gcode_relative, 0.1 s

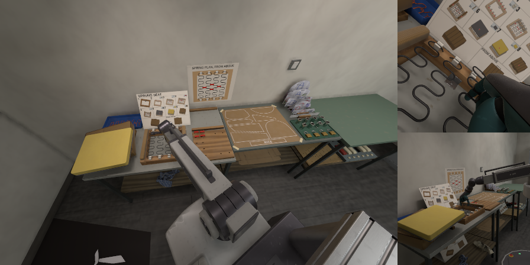R 664 3 888, -13 6 -99, 91 -40 -14, 42, tips 15 6 122, 15 93 121, 7 33 74, -8 29 67, -17 31 59. Base. Camera 20 131 1683, 55 -34 -76, -52 -85 0

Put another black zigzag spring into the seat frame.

G91 G1 X0.0 Y-0.1 Z-4.0 A-0.7 B0.9 C0.0 S27.3
